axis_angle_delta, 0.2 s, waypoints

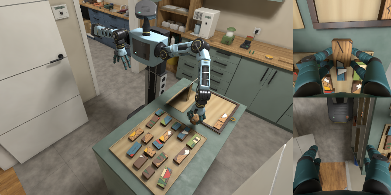R 347 29 1169, 0 0 -100, 0 100 0, 112, tips 19 -66 131, 19 66 131, -19 66 131, -19 -66 131. L 247 648 947, 1 0 -100, 4 100 0, 39, tips 19 27 131, 19 -28 131, -19 -28 131, -19 28 131. Base. Camera 1023 886 1787, -56 -50 -66, -68 74 2

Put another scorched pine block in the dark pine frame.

right position: 0.0 0.0 0.0; rotation: -0.39 -0.92 0.02 0.1
left position: -8.7 4.0 0.0; rotation: 0.38 0.61 0.70 1.0; gripper: 2.5; thumb: 0.0 -0.9 -0.2; index: 0.0 1.5 -0.4; middle: 0.0 1.5 -0.4; ring: 0.0 -1.4 -0.4
base: 0.0 0.0 0.0
